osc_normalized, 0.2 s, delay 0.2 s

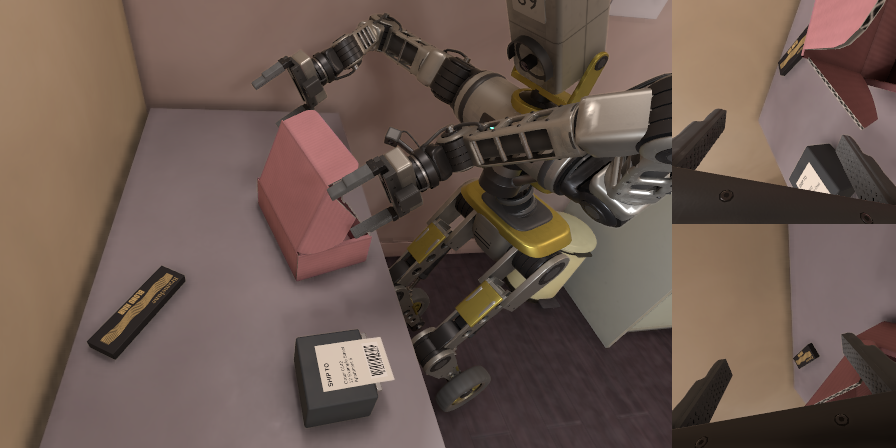R 476 -323 230, 88 4 -47, -47 -1 -88, 108. L 483 52 231, 87 -10 -48, -48 2 -87, 108. Base. Camera 775 459 676, -40 -60 -69, -88 46 12

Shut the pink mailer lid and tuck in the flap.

[-0.002, 0.003, 0.000, 0.000, 0.000, 0.000, -0.96, 0.000, 0.000, 0.000, 0.000, 0.000, 0.000, -0.97, 0.000, 0.000, 0.000]
